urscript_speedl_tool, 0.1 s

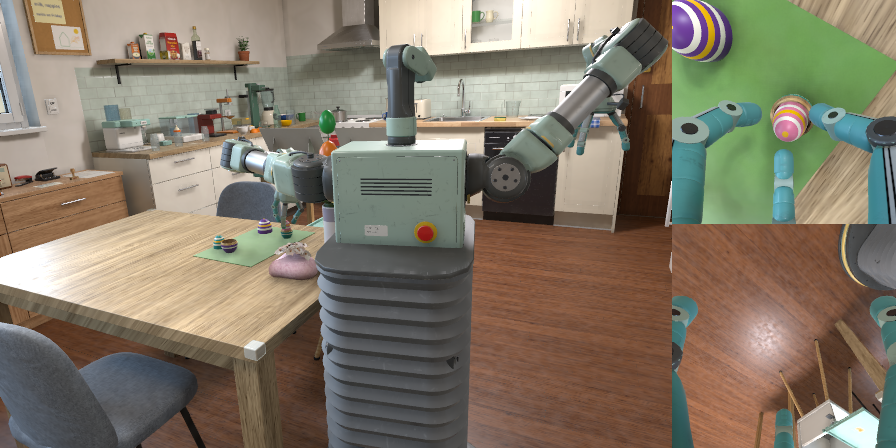R 689 206 1307, 0 100 0, -96 0 28, 142, tips 0 -82 147, 71 41 147, -71 41 147. L -214 486 1690, -17 97 17, 89 8 45, 45, tips 0 32 146, 27 -14 147, -25 -15 146. Base. Camera 552, -2 29 96, 100 5 0

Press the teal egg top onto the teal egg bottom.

speedl(in_tool([0.000, 0.000, 0.000, 0.00, 0.00, 0.00]), a=5) # right
rq_move(0) # right
set_thumb([0.000, 0.000, 0.000]) # right
set_index([0.000, 0.000, 0.000]) # right
set_middle([0.000, 0.000, 0.000]) # right
speedl(in_tool([0.042, -0.136, -0.098, -0.02, -0.07, 0.01]), a=5) # left
rq_move(155) # left
set_thumb([0.000, 0.000, 0.000]) # left
set_index([0.000, 0.000, 0.000]) # left
set_middle([0.000, 0.000, 0.000]) # left
set_base([0.000, 0.000, 0.00])
